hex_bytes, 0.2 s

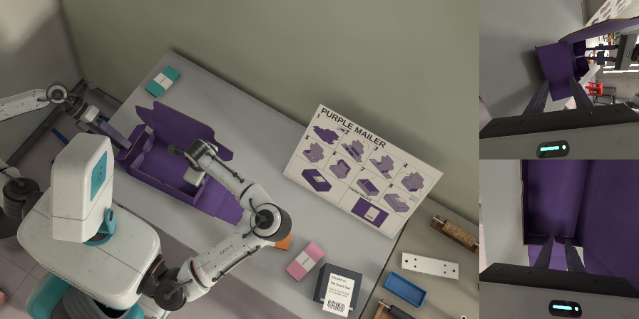R 38 1610 676, 9 98 15, 45 -18 87, 30. L -225 1600 770, 73 59 -36, 48 -81 -35, 53. Base. Camera 1686, 9 91 42, 100 -9 0

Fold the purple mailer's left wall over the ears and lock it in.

800800800800800800BFD7FC8968E591180172B94D8007FF7FE
